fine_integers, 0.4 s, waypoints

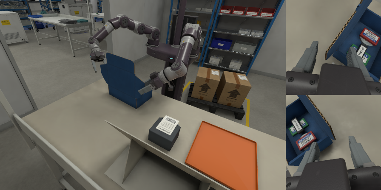R 658 -198 169, 35 70 -62, 88 -47 -4, 64. L 667 173 171, 37 -69 -62, -88 -47 0, 64. Base. Camera 1219 582 592, -67 -49 -56, -61 79 4
65818,-19801,16884,-21299,-12434,-9949,6440,66745,17346,17134,21277,-12766,10380,6395,0,0,0

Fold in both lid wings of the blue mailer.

66376,-15653,17038,-21084,-12610,-9983,6440,66675,17390,17175,21263,-12769,10386,6395,-22,-22,3
